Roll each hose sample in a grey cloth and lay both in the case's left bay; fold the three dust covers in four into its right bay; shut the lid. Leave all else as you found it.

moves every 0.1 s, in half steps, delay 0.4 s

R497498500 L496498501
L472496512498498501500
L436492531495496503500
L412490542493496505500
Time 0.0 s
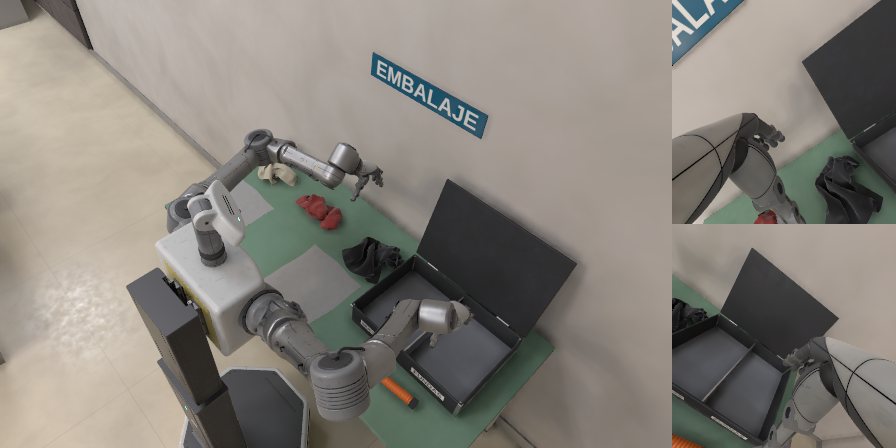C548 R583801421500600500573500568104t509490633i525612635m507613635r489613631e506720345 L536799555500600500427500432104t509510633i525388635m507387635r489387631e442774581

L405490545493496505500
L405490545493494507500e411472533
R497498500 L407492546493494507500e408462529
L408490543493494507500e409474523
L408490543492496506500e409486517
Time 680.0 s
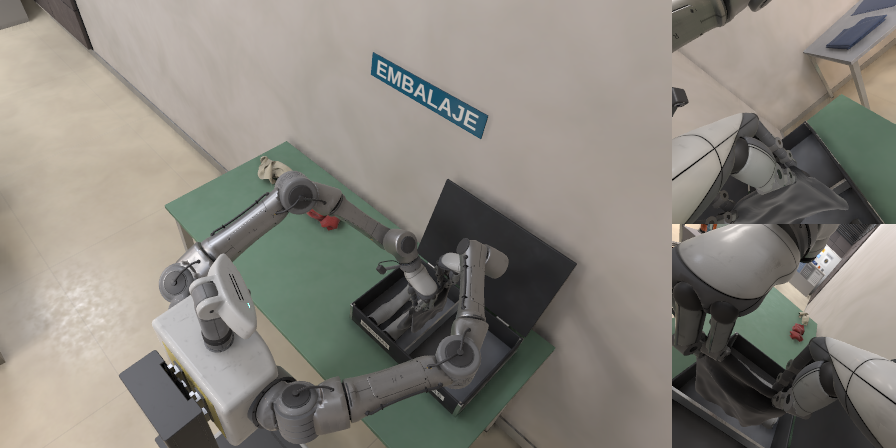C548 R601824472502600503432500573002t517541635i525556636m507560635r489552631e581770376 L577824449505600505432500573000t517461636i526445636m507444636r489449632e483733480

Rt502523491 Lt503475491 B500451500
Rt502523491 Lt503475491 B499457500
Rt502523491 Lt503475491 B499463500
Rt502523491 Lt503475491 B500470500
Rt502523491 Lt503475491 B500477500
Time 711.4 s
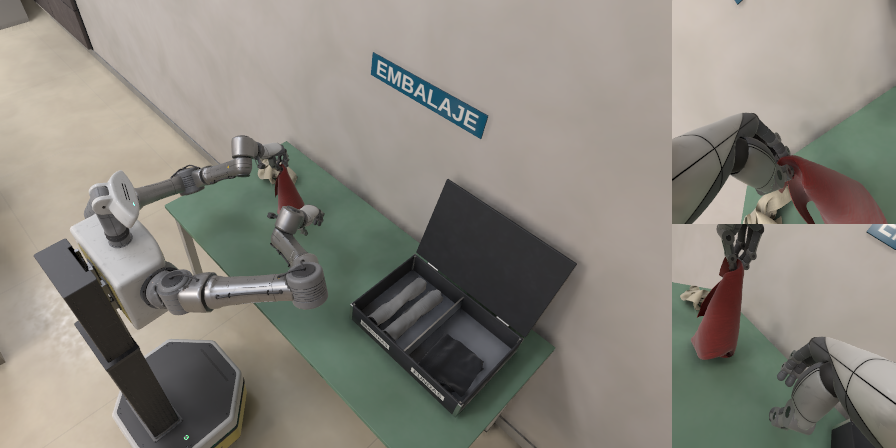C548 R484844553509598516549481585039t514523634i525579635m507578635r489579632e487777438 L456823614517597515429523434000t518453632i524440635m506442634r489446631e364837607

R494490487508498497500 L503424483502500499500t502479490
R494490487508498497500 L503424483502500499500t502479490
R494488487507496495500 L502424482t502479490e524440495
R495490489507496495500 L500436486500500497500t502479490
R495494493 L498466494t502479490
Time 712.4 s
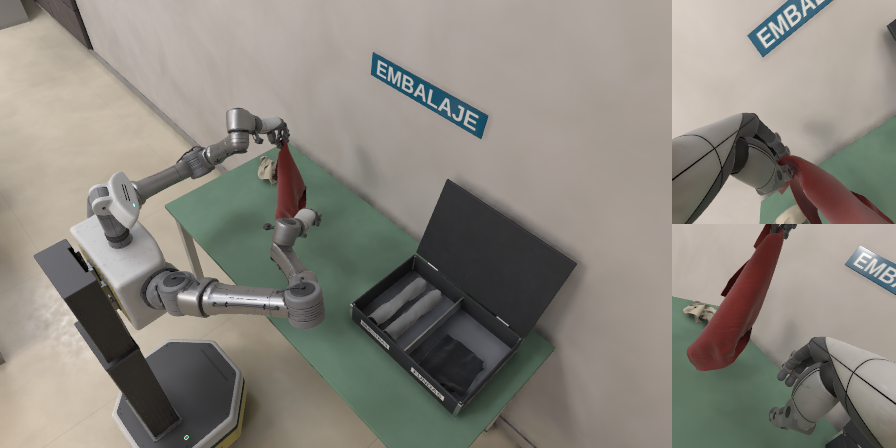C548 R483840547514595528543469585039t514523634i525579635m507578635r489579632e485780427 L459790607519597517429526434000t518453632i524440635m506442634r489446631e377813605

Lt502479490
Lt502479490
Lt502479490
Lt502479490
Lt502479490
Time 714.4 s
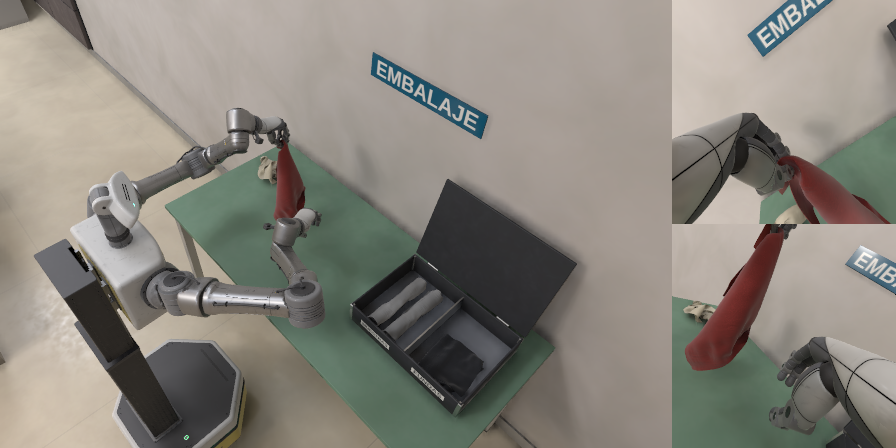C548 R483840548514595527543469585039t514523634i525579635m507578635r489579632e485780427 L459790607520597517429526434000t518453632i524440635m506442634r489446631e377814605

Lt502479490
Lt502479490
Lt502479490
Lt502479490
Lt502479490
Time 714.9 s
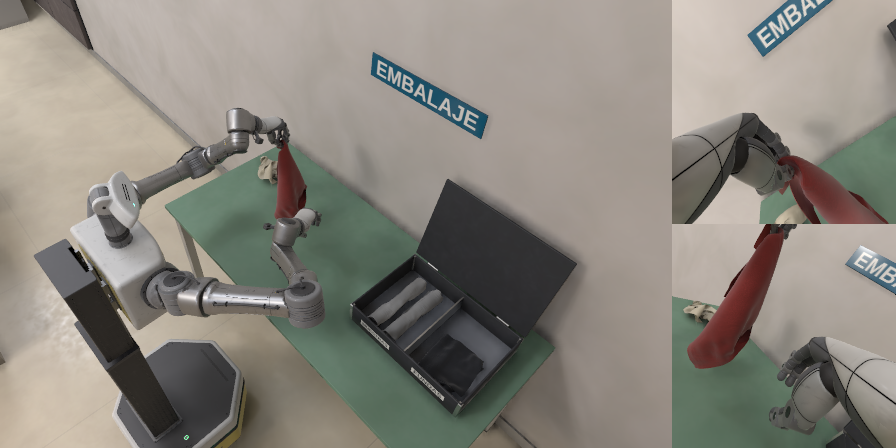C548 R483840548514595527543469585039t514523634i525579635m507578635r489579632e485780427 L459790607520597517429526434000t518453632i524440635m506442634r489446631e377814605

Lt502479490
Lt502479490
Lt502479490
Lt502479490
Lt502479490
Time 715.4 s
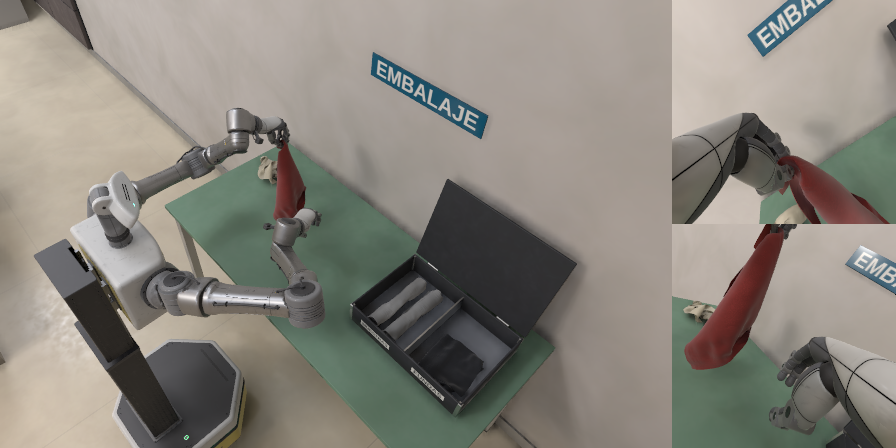C548 R483840548514595527543469585039t514523634i525579635m507578635r489579632e485780427 L459790607520597517429526434000t518453632i524440635m506442634r489446631e377814605

Lt502479490
Lt502479490
Lt502479490
Lt502479490
Lt502479490
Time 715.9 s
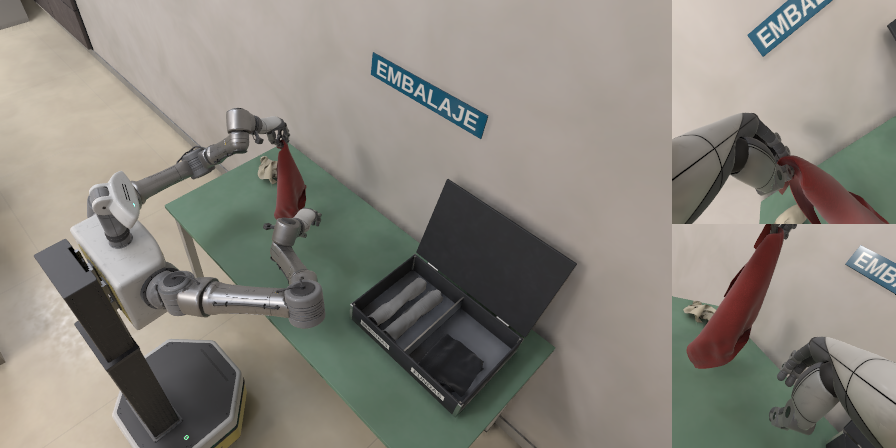C548 R483840548514595527543469585039t514523634i525579635m507578635r489579632e485780427 L459790607520597517429526434000t518453632i524440635m506442634r489446631e377814605

Lt502479490
Lt502479490
Lt502479490
Lt502479490
Lt502479490
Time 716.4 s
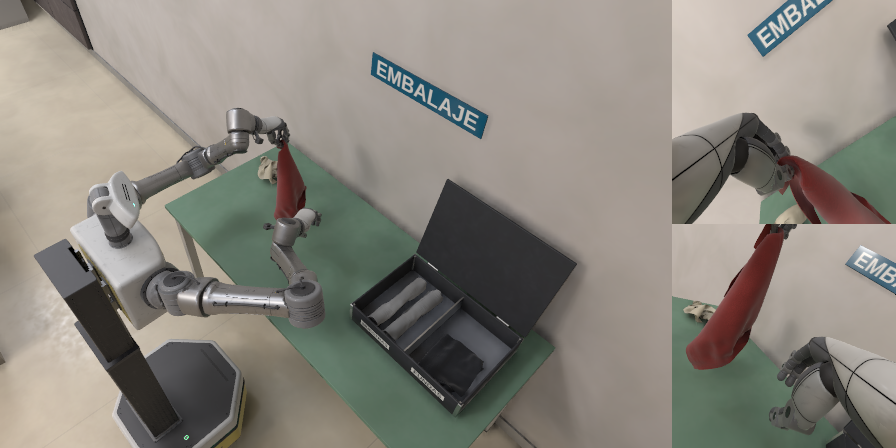C548 R483840548514595527543469585039t514523634i525579635m507578635r489579632e485780427 L459790607520597517429526434000t518453632i524440635m506442634r489446631e377814605

Lt502479490
Lt502479490
Lt502479490
Lt502479490
Lt502479490
Lt502479490
Lt502479490
Lt502479490
Lt502479490
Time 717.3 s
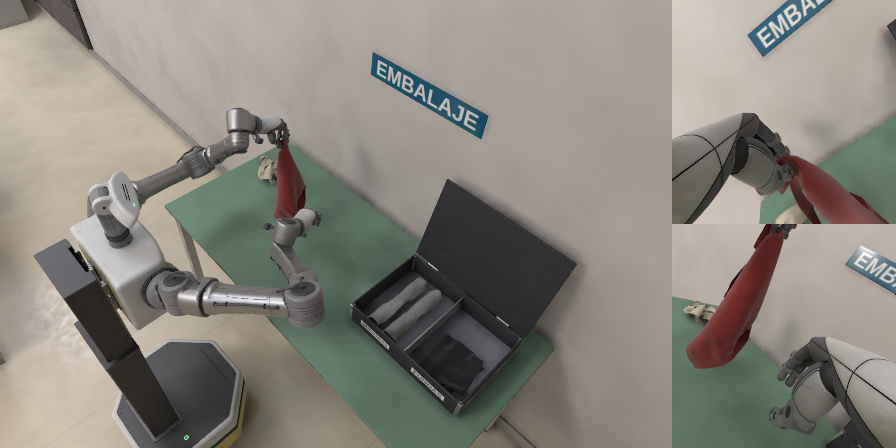C548 R483840548514595527543469585039t514523634i525579635m507578635r489579632e485780427 L459790607520597517429526434000t518453632i524440635m506442634r489446631e377814605

Lt502479490
Lt502479490
Lt502479490
Lt502479490
Lt502479490
Lt502479490
Lt502479490
Lt502479490
L500498500500498500500t502479490
R497502495 L527500503502494499500t502479490
R498504487502498499500 L556502507502490499500t502479490
R497506482502496499500 L572504508503486498500t502479490
R497506482 L576504507503486498500t502479490
R496506483502498499500 L575504509503486498500t502479490
R496506483502496499500 L571504511505486497500t502479490
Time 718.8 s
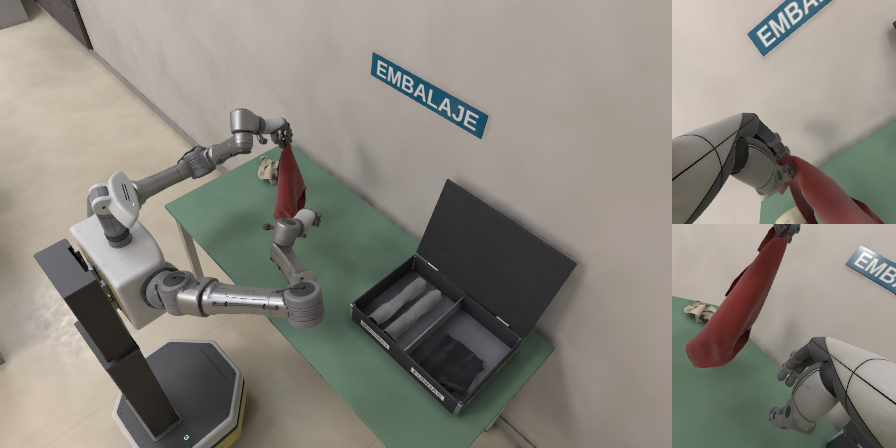C548 R483841547515595528542468585039t514523634i525579635m507578635r489579632e485781426 L465791608519596518432526431000t518453632i524440635m506442634r489446631e380811602

R497506485 L573504510504486495500t502479490
R497504485501496502500 L575504509504488495500t502479490
R496506483503496500500 L575504509505488497500t502479490
R497506482 L568506506503486498500t502479490
R496506483502498499500 L533526494500484497500t502479490
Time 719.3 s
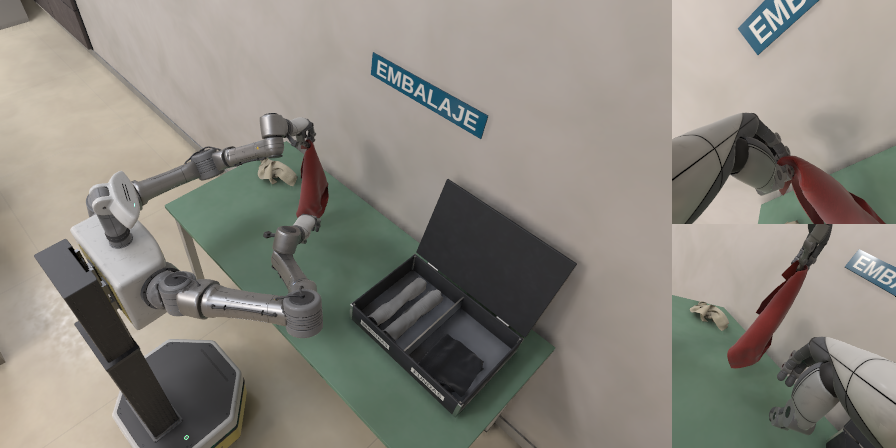C548 R483843542514594530540467586039t514523634i525579635m507578635r489579632e484783421 L487793611517596523442528423000t518453632i524440635m506442634r489446631e391802591

R494506485502496499500e496498488 L493550483500484497500t502479490
R495504486e495498486 L473564482499484498500t502479490
R496504488500496500500 L469566480496486501500t502479490
R497506485 L466558470495488503500t502479490e493548505
R499506481502498499500 L461544459495492503500t502479490e490544510
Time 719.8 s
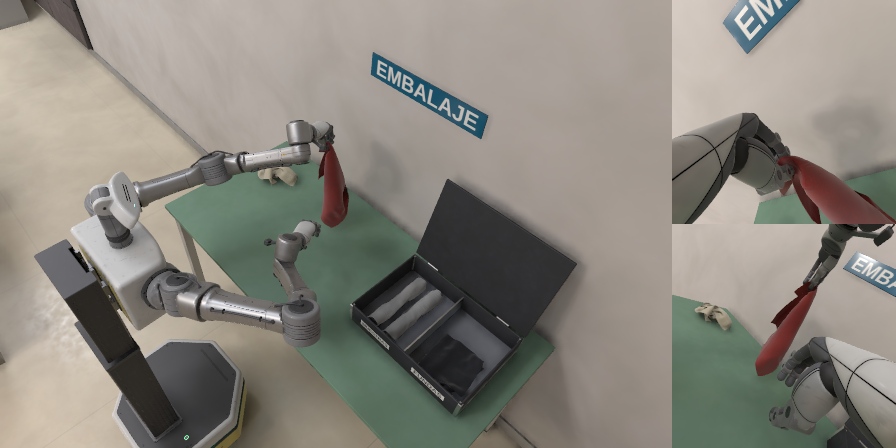C548 R483845537514594532537465586039t514523634i525579635m507578635r489579632e482784416 L500800610514596526453530417000t518453632i524440635m506442634r489446631e399798577

R497506482502496499500 L456538458495494503500t502479490
R496504483502496499500 L453538457494494502500t502479490
R495506486 L454540459494494502500t502479490
R497506485502498499500 L457540460493494505500t502479490
R497506485 L462534463t502479490
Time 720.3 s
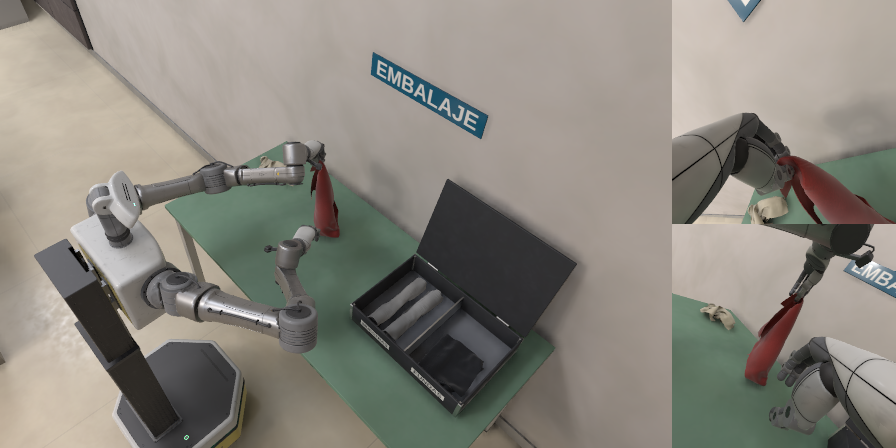C548 R483847533513593533534464587039t514523634i525579635m507578635r489579632e481784410 L490815602510597524462526411000t518453632i524440635m506442634r489446631e396813581

R496504488500498500500 L468524469495496503500t502479490e492520503
R497502490500496500500 L471522469t502479490e476458553
R496504488 L464530467495496503500t502479490e466414580
R495504486502498499500 L455536468493494505500t502479490e467416565
R496502491 L468524479t502479490e483450532
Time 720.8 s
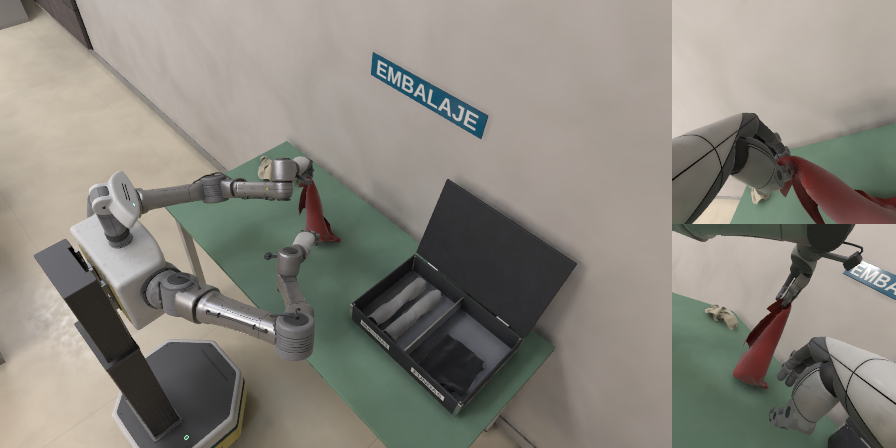C548 R482849529513593534532463587039t514523634i525579635m507578635r489579632e479785406 L480825592508598520465522409000t518453632i524440635m506442634r489446631e393825582

L487504492t502479490e496482508
L496498498t502479490e502496499
Lt502479490
L496498501497498500500t502479490
Lt502479490
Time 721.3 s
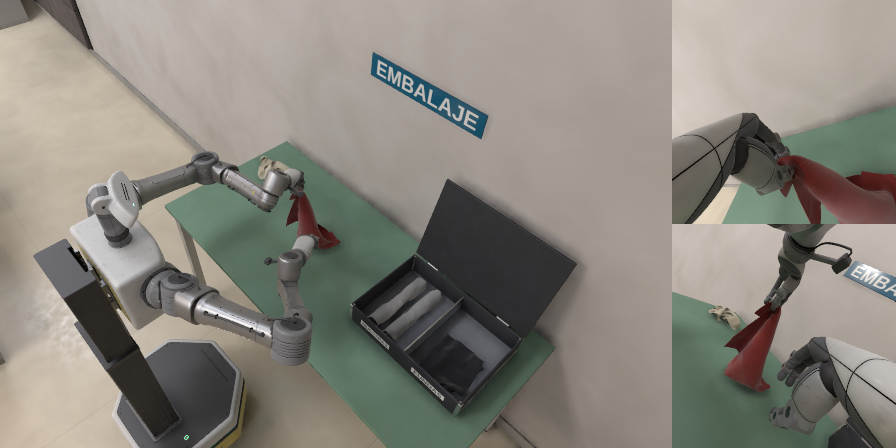C548 R482850527513593535530462588039t514523634i525579635m507578635r489579632e477786403 L473832585506598518468519407000t518453632i524440635m506442634r489446631e387810595

L497498500500500500500t502479490
R496496501 Lt502479490
Lt502479490
Lt502479490
Lt502479490
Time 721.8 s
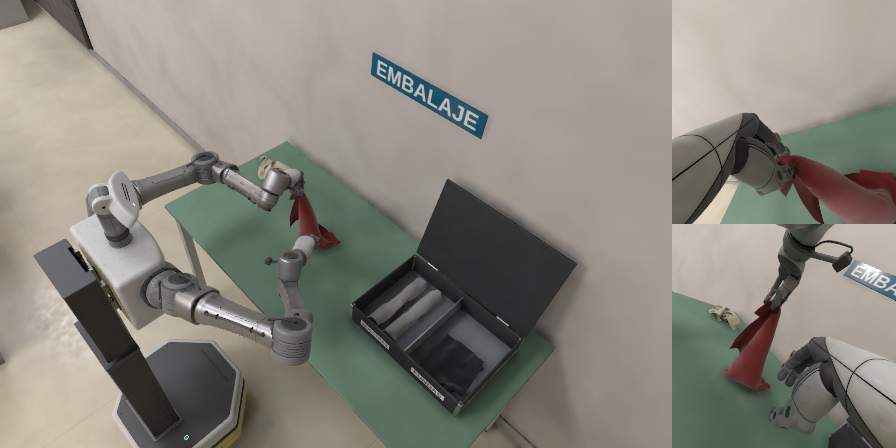C548 R482850527513593535530462588039t514523634i525579635m507578635r489579632e477786404 L473832585506598517468518407000t518453632i524440635m506442634r489446631e387810595

Lt502479490
Lt502479490
Lt502479490
Lt502479490
Lt502479490
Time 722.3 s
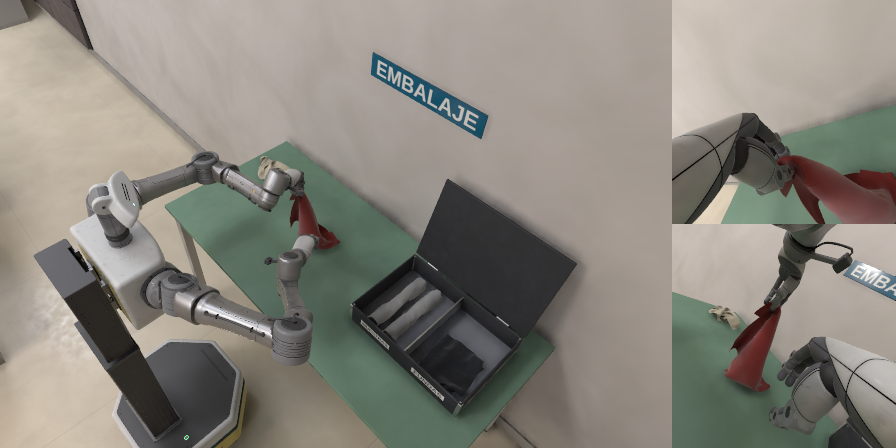C548 R482850527513593535530463588039t514523634i525579635m507578635r489579632e478786404 L473832585506598517468518407000t518453632i524440635m506442634r489446631e387810595

Lt502479490
Lt502479490
Lt502479490
Lt502479490
Lt502479490
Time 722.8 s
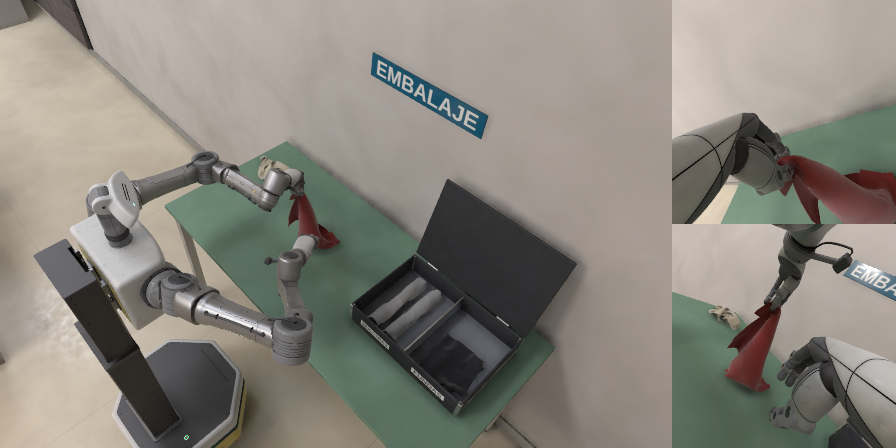C548 R482850527513593535530463588039t514523634i525579635m507578635r489579632e478786404 L473832585506598517468518407000t518453632i524440635m506442634r489446631e387810595

Lt502479490
Lt502479490
Lt502479490
Lt502479490
Lt502479490
